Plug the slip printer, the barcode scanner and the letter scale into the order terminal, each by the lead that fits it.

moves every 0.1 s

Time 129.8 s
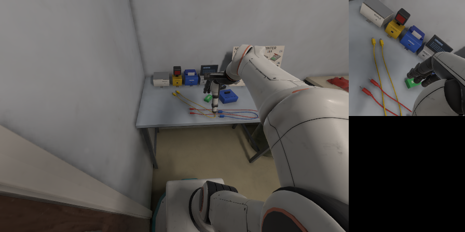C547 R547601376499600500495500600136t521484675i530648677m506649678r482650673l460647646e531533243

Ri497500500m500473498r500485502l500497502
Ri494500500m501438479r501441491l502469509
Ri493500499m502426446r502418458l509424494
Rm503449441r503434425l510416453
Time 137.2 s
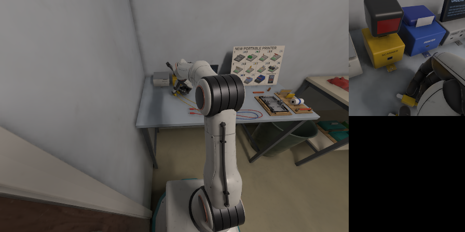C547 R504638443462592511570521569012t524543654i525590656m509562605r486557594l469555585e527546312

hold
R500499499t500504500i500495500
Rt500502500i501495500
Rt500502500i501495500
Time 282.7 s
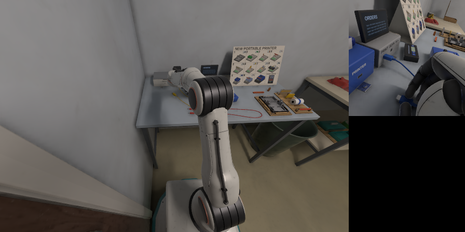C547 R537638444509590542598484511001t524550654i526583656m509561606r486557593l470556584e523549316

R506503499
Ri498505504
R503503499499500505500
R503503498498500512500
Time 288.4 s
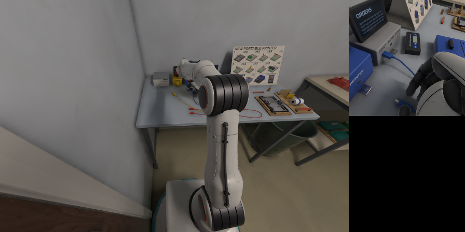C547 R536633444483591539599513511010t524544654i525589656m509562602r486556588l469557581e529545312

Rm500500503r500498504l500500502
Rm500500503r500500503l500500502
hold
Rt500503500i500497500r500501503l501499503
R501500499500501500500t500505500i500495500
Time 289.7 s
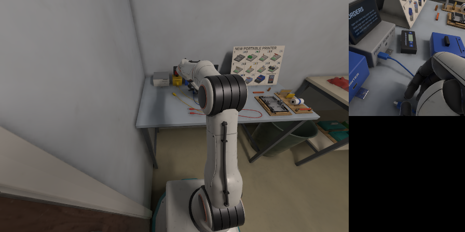C547 R538634443486590540599513505000t524552654i526580656m509562605r486557593l470556585e529546313

R501502499500501500500t500503499i500497499m500500497r500500497l500500497
Rt500501500i499500500m500501500r500500501l500499500
R500500499i500501500m500500501r500500501
R500500499
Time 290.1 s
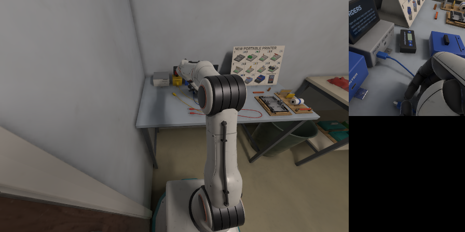C547 R538635443486590541599514503000t524553654i526580657m509562605r486557594l470555584e529546313

hold
hold
hold
R501500499
R501502499
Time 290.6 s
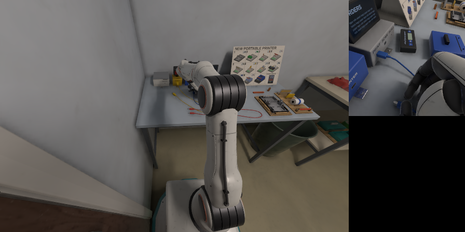C547 R538636443486590540599514503000t524553654i526580656m509561605r486557594l470555585e528546313

R501503499
R500503499
hold
hold
Rt499499501
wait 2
R498500499t499499502
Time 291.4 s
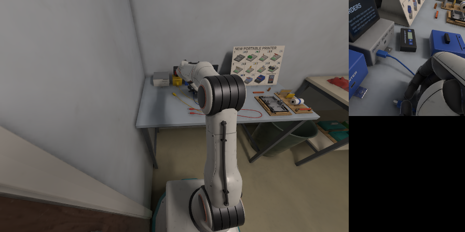C547 R538636443486590541599514503000t525554654i526580656m509561605r486557594l470555585e528547314

R496499499
R495500499
R495501499
R495501499500500499500t499498501
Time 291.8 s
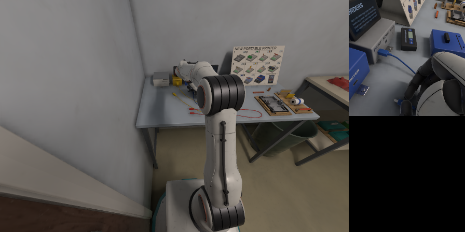C547 R536636443486590541599514503000t525554654i526580656m509561605r486557594l470555585e528547314

R495502499500500497500
R495502499500500495500t499498501
R494501499500500494500
R494500499500500493500
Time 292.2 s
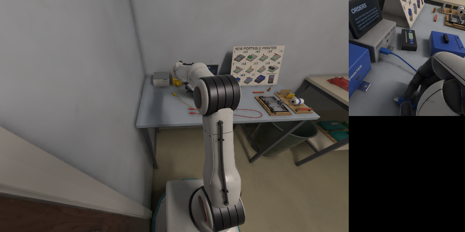C547 R534637443491591540600508504000t524552655i526580656m509561605r486557594l470555585e526548315

R495501499501500493500t501501499
R495501499501500495500
R497501500
R499501500500500503500
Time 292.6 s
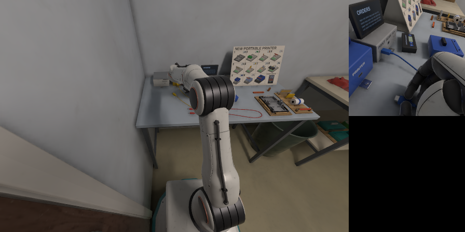C547 R532637443499591541600500503000t524553655i526580656m509561605r486557594l470555585e523549316

R501500500500500507500
R501496499500500504500
R500493498500500500500i499500501
R497488492500500504500
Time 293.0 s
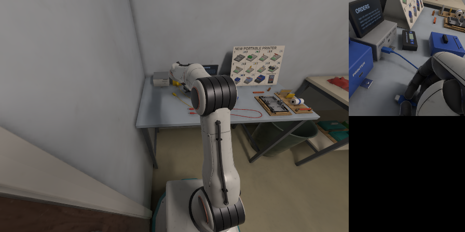C547 R532637443494591541600505503000t525553655i526581657m509561605r486557594l470555585e524548315

R496485487500500509500
R498489490500500508500
R499496496
hold
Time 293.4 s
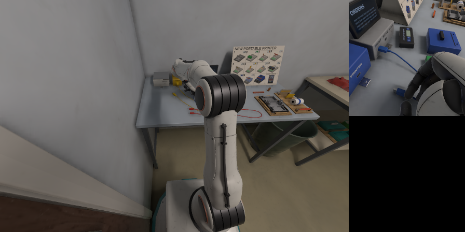C547 R530633440486590541599514503000t525553655i526581657m509561605r486557594l470555585e526545310

R500499499
R501499499
R505499501
R509501503
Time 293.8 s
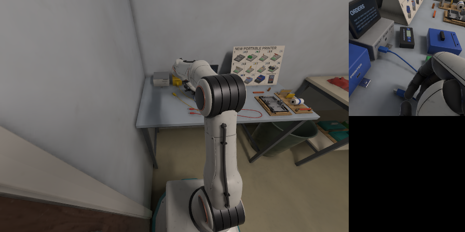C547 R530633440486590541599514503000t525553655i526581657m509561605r486557594l470555585e526545311

R511501503
R510501503500499500500
R510500503
R510501503i501500499m499500500
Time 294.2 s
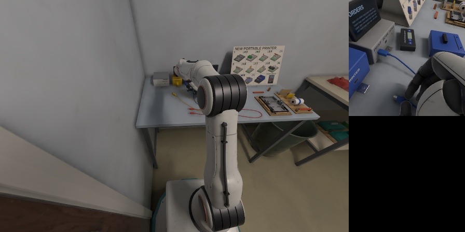C547 R535634442486590540599514504000t525553655i526581657m509561605r486557594l470555585e528545312

R510501504
R509501503
R506501501
R502502500
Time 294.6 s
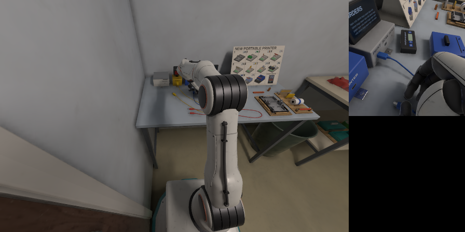C547 R538635443485590540599514504000t525553655i527580656m508561605r486557594l470555585e529546313

Ri499500500m501500500
R500501499
hold
hold
hold
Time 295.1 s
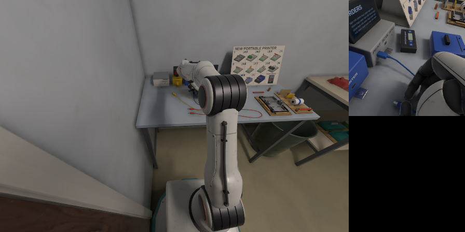C547 R538635443486590540599514504000t525553655i526580656m509561605r486557594l470555585e529546313

R501501499
R501502499
R500503499
R500502499
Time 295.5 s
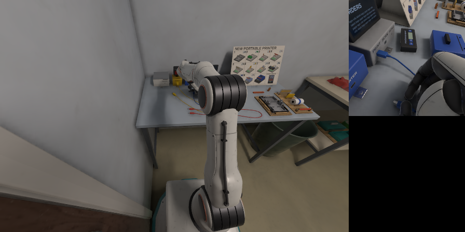C547 R538636443486590540599514504000t525553654i526580656m509561605r486557594l470555585e529546313

hold
Rt499500501
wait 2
R498500499
R496500499
R495500499
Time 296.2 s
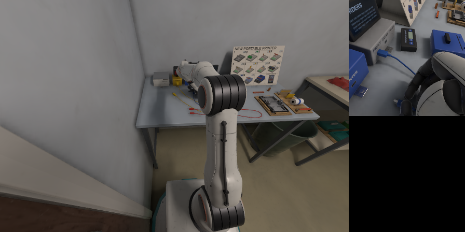C547 R537636443486590540599514504000t525555654i526580656m509561605r486557594l470555585e528546313

R495500499t499498501
R495501499500500498500
R495502499500500497500
R495502499500500496500t499499501
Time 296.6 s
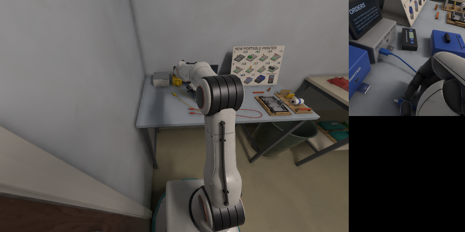C547 R535636443488591540599512504000t524553654i526580656m509561605r486557594l470555585e527547314

R495501499500500495500t499499501
R495501499500500492500
R495501499501500492500t500501500
R495501499501500495500t501501499
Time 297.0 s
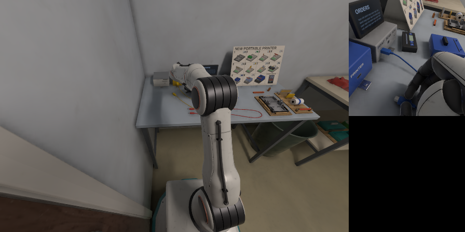C547 R533637443495591540600503504000t524552655i526580656m509561605r486557594l470555585e524548315

R497501499
R499501500500500505500
R501500500499500512500
R503499499499500516500i500500501
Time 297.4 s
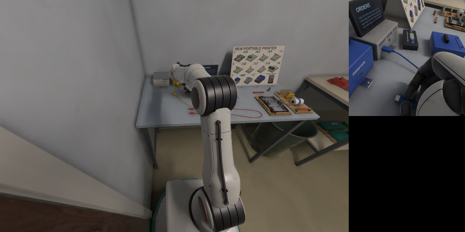C547 R532638443494591541600505504000t524553654i526580656m509561605r486557594l470555585e525548315

R503498499499500517500
R502499499500500511500
R501499499i499501502
R500499499500500501500
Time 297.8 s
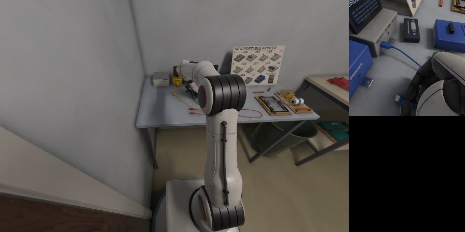C547 R532637443477589540597524504000t525553654i526580656m509561605r486557594l470555585e529546313

hold
hold
R501501499t500502500i500497500
R502501499t500504500i501495500
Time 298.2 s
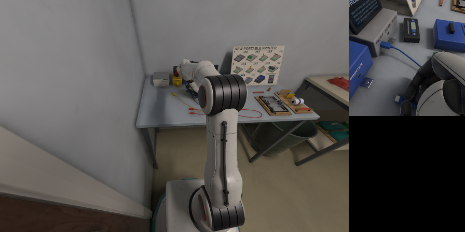C547 R532637443476589540597524504000t525554654i526578657m509561605r486557594l470555585e529546313

R502501499500500497500t500504500i501495500
R501501499500500493500t500504500
R500501499501500488500t500500499i500499500
R499501499501500484500t500502499i500498499m500501497r500500497l500501497
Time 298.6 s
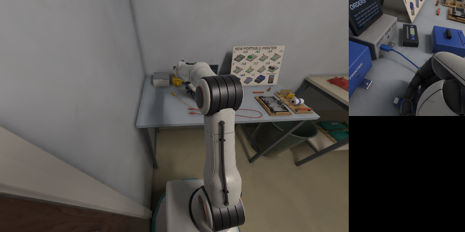C547 R533638443485590540599515504000t525557655i527575657m509561605r486557594l470555585e527547314

R498501498501500482500t500503499i500497499m500500496r500500496
R497501499501500484500t500504499i500497499m500500495r500500496l501501496
R498501500501500490500t500503499m500500495r500500496l501501496
Ri501497498m500500496r500500496
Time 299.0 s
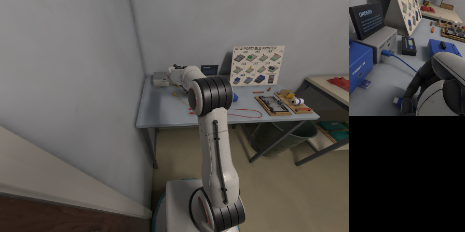C547 R533638443504591541600494505000t525558654i526574657m509562599r486557589l470556580e523549316

R501501499500501499500m500500496r500501496l500501497
Rm500500496r500501496l500501497
Rm500500496r499501497l500501497
R501501500m500501497r499501497l500501497
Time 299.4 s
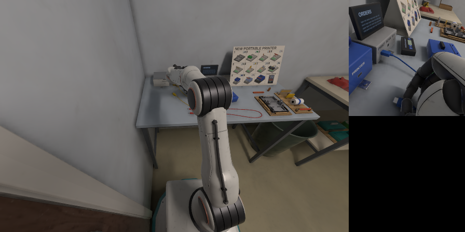C547 R533638443505591541600493504000t525558654i527575656m510562593r486558583l469558575e522549316

hold
R502500500500500499500t500501500i500499499m500501501r500501501l501500501
R504500500500501498500t500495501i499504500m500498505r500499506l500499502
R505500500501501500500t499491501i498509500m499499510r500499505l501498507
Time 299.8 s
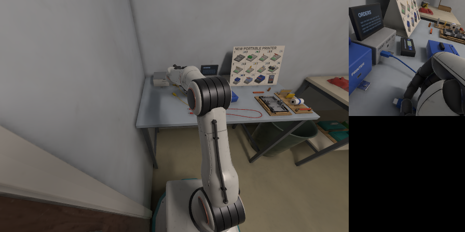C547 R534638443506591541600492503000t525556653i526577656m510561596r486558586l469558576e522550317

R506500500501501504500t499491501i498510500m499501507r500499509l500499504
R507500499500500509500t499491502m499501505
R507501499499500513500t500493502m500500503r500500503l500500502
R505501499500500511500m500500503r500500502
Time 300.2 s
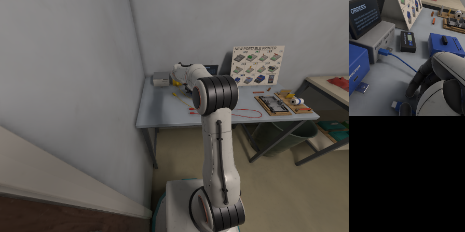C547 R535638443493591541600506503006t525547654i525586656m509562604r486557593l469557581e525548315

R502500499500500505500t499496502m500500502r500500501l500500502
Rl500500502
Ri500499500
R501500499500500500500t499499501m500500501l501499502
R501501499500500505500t499501500
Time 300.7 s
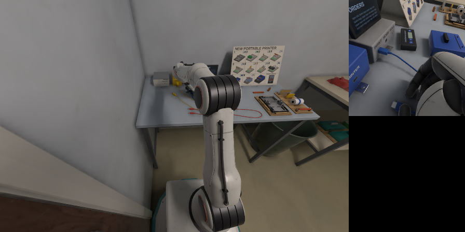C547 R535638443491591541600509503007t525546654i525586656m509562605r486557594l469556584e526547315

R502501499500500511500t500504499i501497499m500500497r500500497l501500499
R501501500500500511500t500504499m500499495r500500496l501500496
R501500500500500508500i500497499m500500495r500500496l501501496
R499499499t500502500m500500495r500500496l501501496
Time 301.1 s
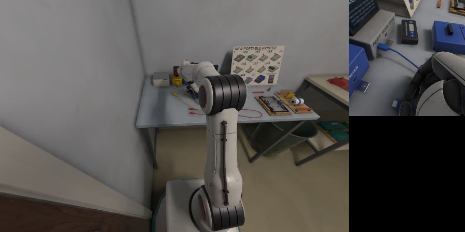C547 R535638443479589540598522503002t525550653i526583656m509561601r486557591l470556581e529547314

R500499499t500502500m500500496r500500496l500501497
R500499499500500501500i500499500m500500496r500501496l500501497
R500499499t499502500i500498500m500500496r500501496l500501497
Rt499498502i500501501m500500504r500500504l500499503
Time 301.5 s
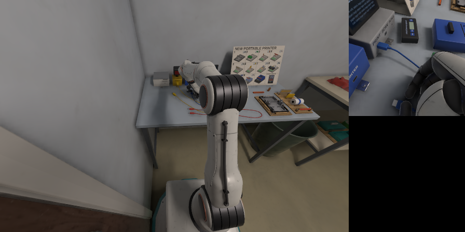C547 R534638443477589540597524502000t525552653i526581655m509562595r486558585l470558576e529546313

hold
Rt499497502m500500505l500499504
Rm500500503r500500503l500500502
Rt499498502m500500503r500500503l500500502
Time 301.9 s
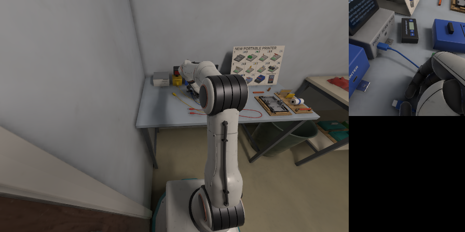C547 R534638443477588540597524503000t525550654i526583656m509561601r486557591l469557582e529546313

R498500500t499498502m500500503r500500503l500500502
R496501499m500500503l501500502
R495501499m500501503
R494501499l501499501
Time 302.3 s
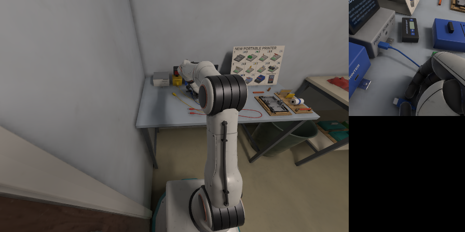C547 R533638443477588540597524502001t525550655i526583656m509562605r486557594l470556584e529546313

R494501499500500496500l500499501
R496501499500500491500
R497502499500500487500t499498501
R498501498500500484500
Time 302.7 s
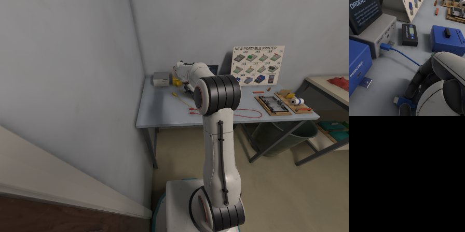C547 R532638443489591540599511503003t524548656i526583656m509562605r486557594l470556584e526547314

R498501499501500487500
R499498500501500494500t500502499
hold
R500499499
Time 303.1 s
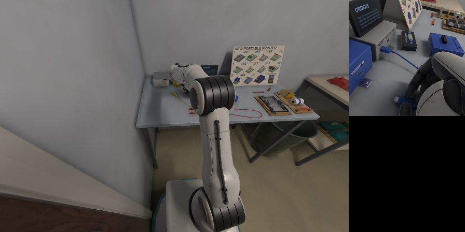C547 R532638443497591541600502503002t524549655i526583656m509562605r486557594l470556585e524549316

hold
hold
R500499499500500499500t501502499i500499500
R500500500500500498500t500505499i500495500
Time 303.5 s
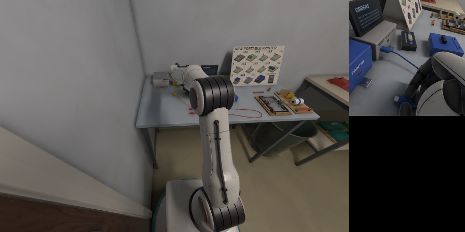C547 R532638443498591541600501503001t524550655i526583657m509562605r486557594l470556585e523549316

R500500500t501500500i499500500
Rt500502499i500498499m500500499r499500499l501500499
R500501499t501504498i501497498m500499495r500500496l501501496
R500502499t500502499i500498499
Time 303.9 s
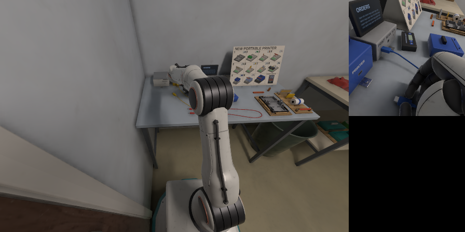C547 R532639443499591541600500503001t524550655i526583657m509561602r486557591l470556582e523549316

R501503499t500503499i500497499m500500495r500500496l500500496
R501505499m500500496r500501496l500500497
R501506499t500504498m500500496l500501497
R501507499500500500500m500500496r500501497l500501497
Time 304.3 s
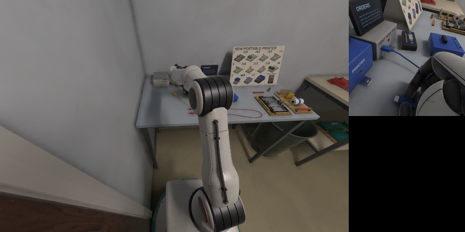C547 R532640443499591541600500503001t524550654i526583656m509561596r486558586l470557578e523549317

R501507499m500501496r499501497l500501497
Ri501496499r499501497
Rm500501498r499501497l500501498
Rm500501498r500502498
Rt500506499i501494498m500501500l501500500
Rt501513495i502488494m500500501r500500501
R501504499t502520491i503481490
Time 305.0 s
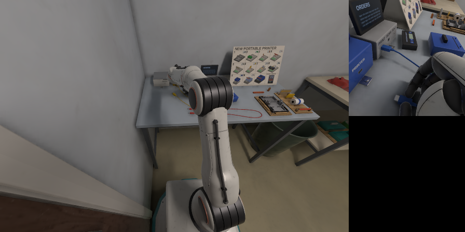C547 R532640443499591541600500503002t525550654i526583656m509563593r486560582l469558575e523550317

R501503499t502522489i504479488m500500498r500501499l500501499
Rr500501497l500501498
R501502499m500501497r500501497
R501501499
hold
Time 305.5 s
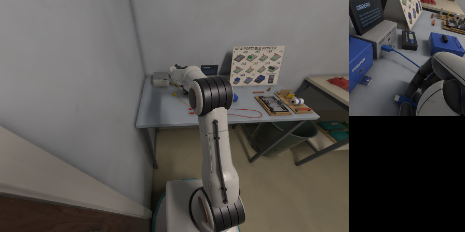C547 R532640443499591541600500503002t524550654i526583656m510564590r486560580l469559573e523550317

R501497499
R502486503
R503476510500499500500
R505479522500498500500
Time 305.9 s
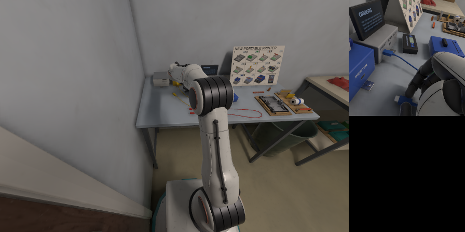C547 R532635445499591541600500504002t524550654i525583657m510564590r486560580l469559573e523550317

R507492531500498500500
R508500535
R507502530501498500500
R504501518
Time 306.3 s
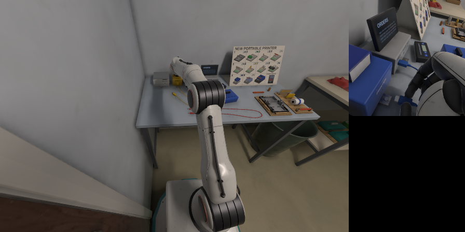C547 R535634459497592540600500506002t524550654i525583657m510564590r486560580l469559573e523559327

hold
hold
hold
R501499499
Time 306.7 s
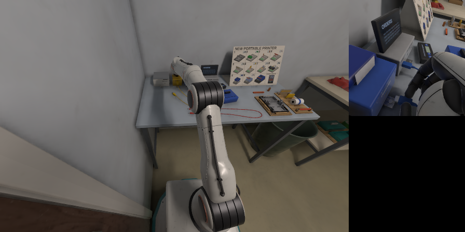C547 R535634460497591540600500507002t524550654i525583657m510564590r486560580l469559573e524559327

R501499501501501500500
R500498506503503500500
R499498511504505500500
R499499508
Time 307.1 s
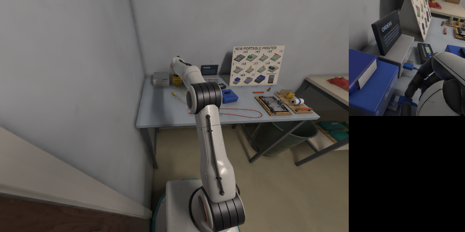C547 R535633462498590543600500504002t524550654i525583657m510564590r486560580l469559573e523562330

R500500502501501500500
hold
hold
hold
R500499500
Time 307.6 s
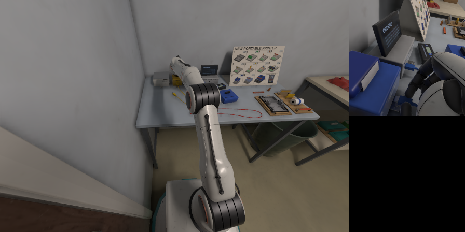C547 R535633464499590544600500502002t524550654i525583657m510564590r486560580l469559573e522563330

R500499502
R500499503
R500499504
R501498504
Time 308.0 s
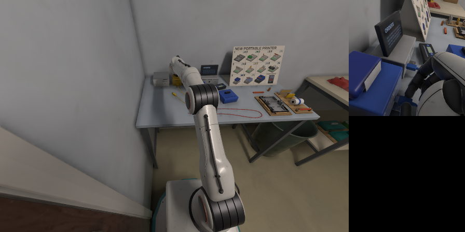C547 R534633466499590544600500502002t524550654i525583657m510564590r486560580l469559573e522564331

R501499504
hold
R500499499
hold
